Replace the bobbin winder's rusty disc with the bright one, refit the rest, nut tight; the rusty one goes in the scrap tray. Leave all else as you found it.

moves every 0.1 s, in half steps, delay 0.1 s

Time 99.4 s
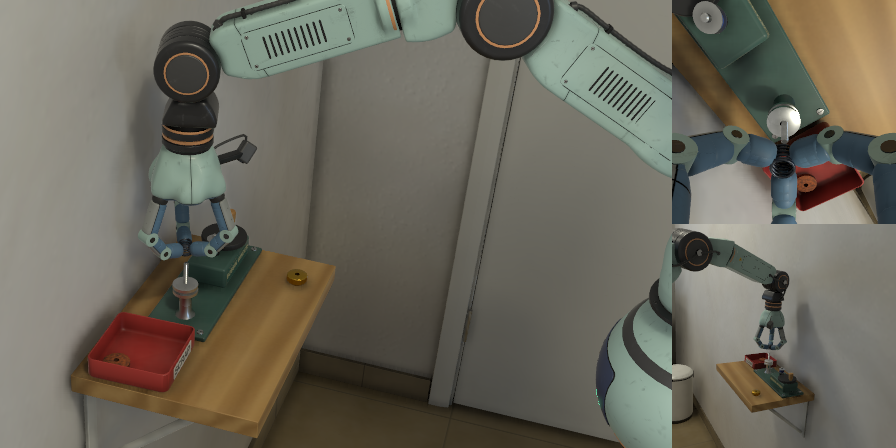C530 R470663516500600500523500403012t500486631i512506631m488507631e553578519

hold
R500508500
R501514502
R501518502
R500520500t500505498i494496496m507495495
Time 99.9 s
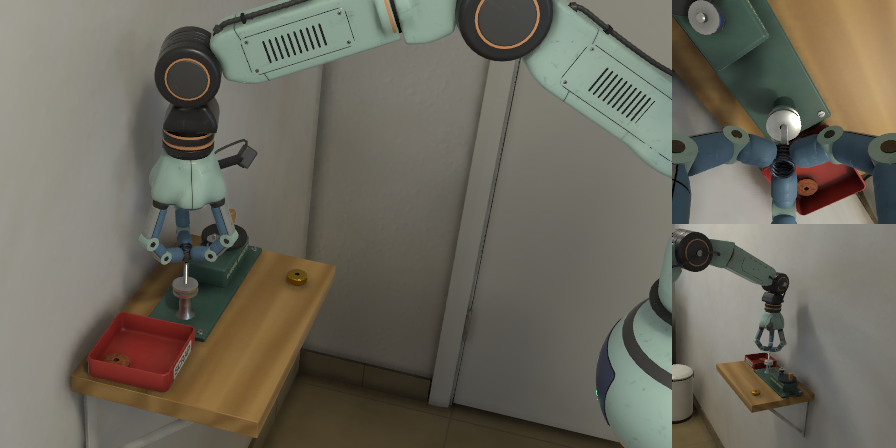C530 R470665516500600500523500403012t500486631i512506631m488507631e553578519

R500526500
R500528500
R500528500
R500526500t500504498i495497497m506496496
R502518499500502500500t500501499i498499499m502499499
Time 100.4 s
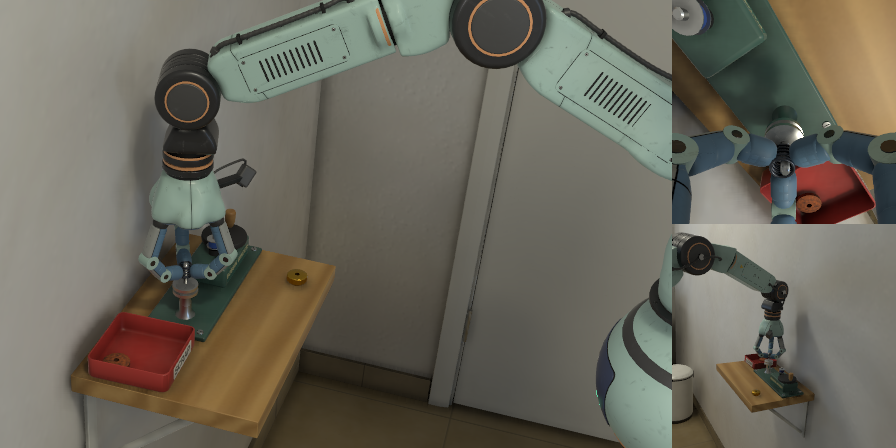C530 R470673516500600500523500403012t500486632i512506631m488507631e551581519

R500508500t500499500i501500500m499501500
Rt500497500i503502500m497502500
Rt500495500i504502500m496502500
hold
Ri503502500m497501500
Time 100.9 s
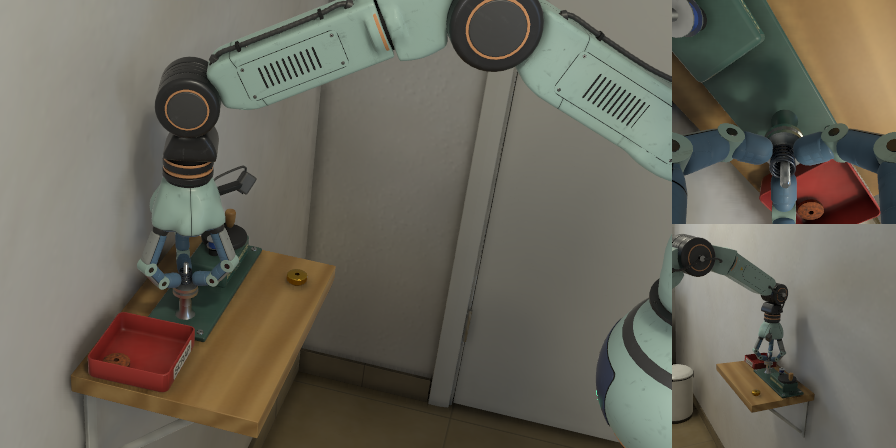C530 R470674516500600500522500403021t500481632i516508631m484509632e551581519

R500494500t500497501i504503501m496502501
R500470500m497502501
R500444500500498500500t500495501i505503501m495503501
R505440502500486500500t500496500
R511452506500472500500i503502500m497502500
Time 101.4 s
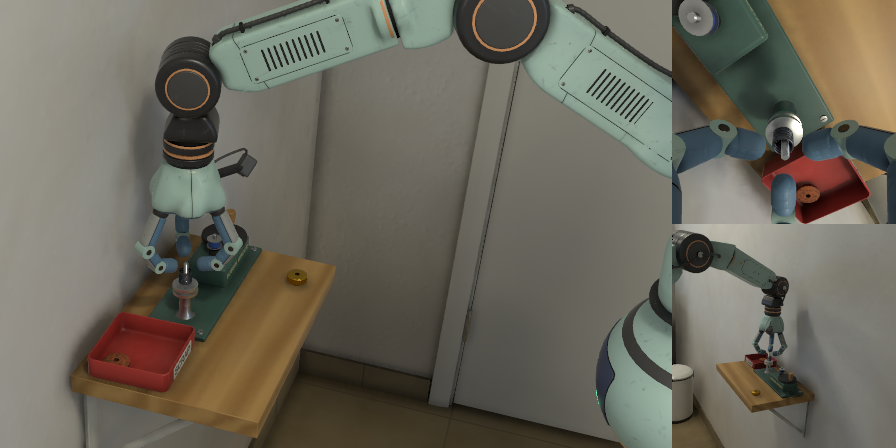C530 R470665516500600500527500404033t500476633i521512633m479512633e553578519

R524468518500466500500
R540482530500464500500
R560496543500464500500
R575506554500464500500
R581512559500466500500
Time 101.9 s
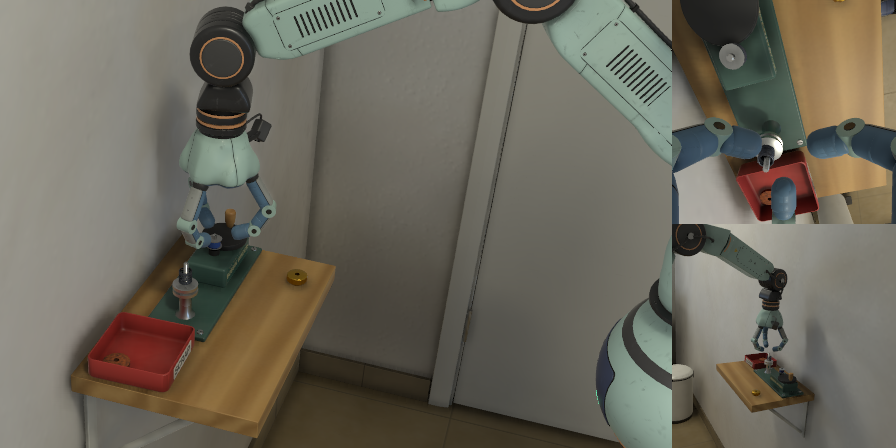C530 R483661525499600500557500418036t500475633i523513632m477513632e563565524

R581514559502466499500
R574520553501464497500
R568528547499464498500
R554544539500466500500
R540556530502466499500
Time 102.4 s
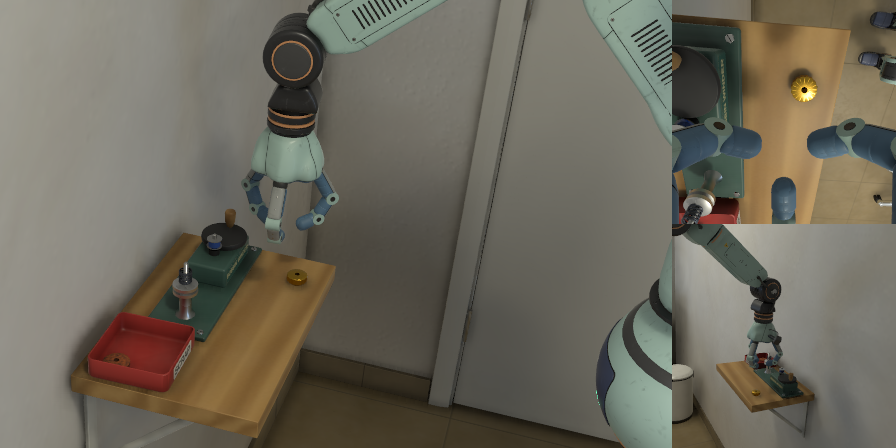C530 R502668539499600499580500440036t500475633i523513632m477513632e572556529

R524560517502470499500
R512556508500476500500
R503534503500486500500
R500512500
hold
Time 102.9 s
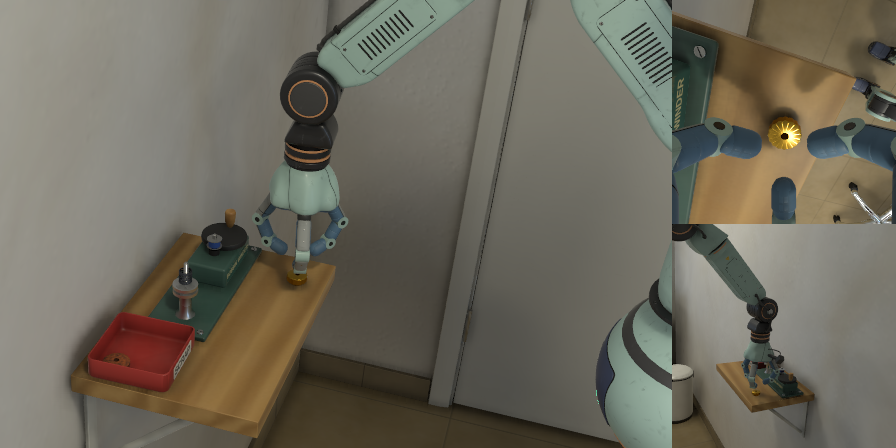C530 R505679541500600500590500456036t500475633i523513632m477513632e569560531

hold
R500518500
R502536499
R500540500
R500532500t500506500i496498500m504498500
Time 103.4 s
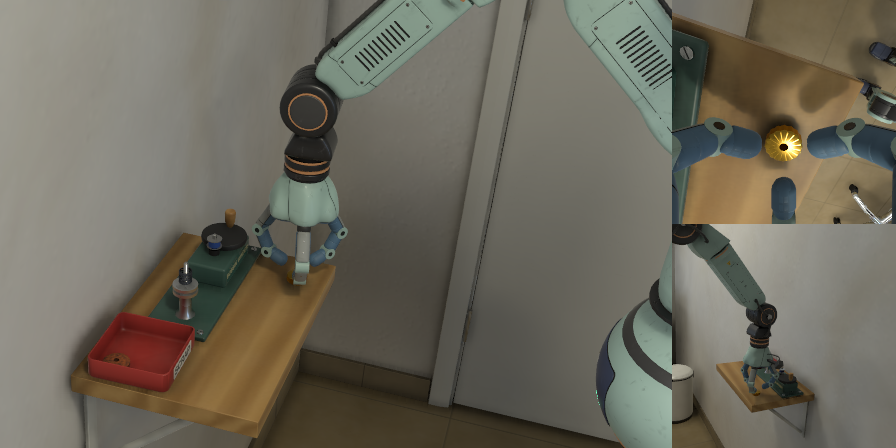C530 R505685541500600500590500456036t500475633i523513632m477513632e567562531

R500522500
R500510500t500506500i496498500m504498500
Ri496498500m504498500
Rt500502500i496498500m504498500
Rt500501498i496497497m505497497
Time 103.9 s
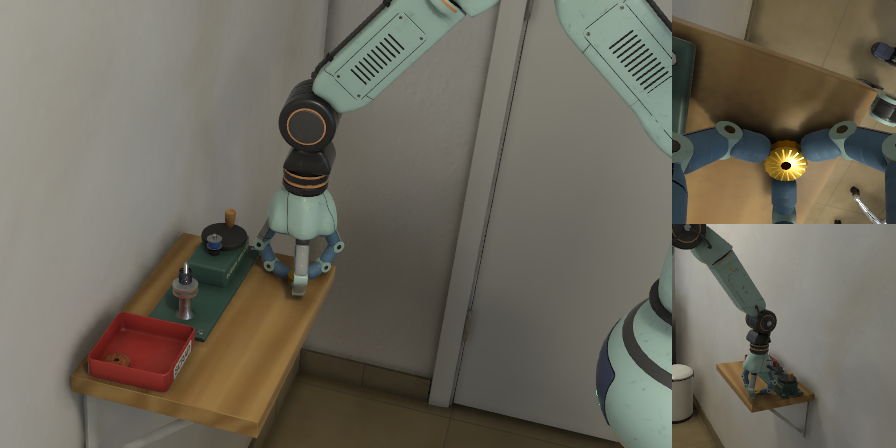C530 R505688541500600500590500456025t500481633i518510633m482510633e565564532

Rt500505496i492495494m509495494
Rt500508494i488493491m512493491
Ri489494493
R500498500
R500486500t500507496
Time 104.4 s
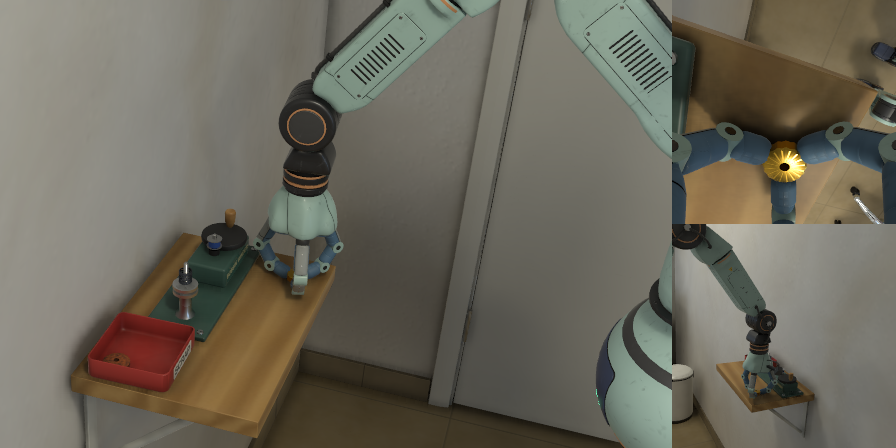C530 R505688541500600500590500456022t500482631i517509631m483509631e565564532

R500468500
R500444500500496500500
R497422497500492500500
R485408489500486500500
R467408476499484498500
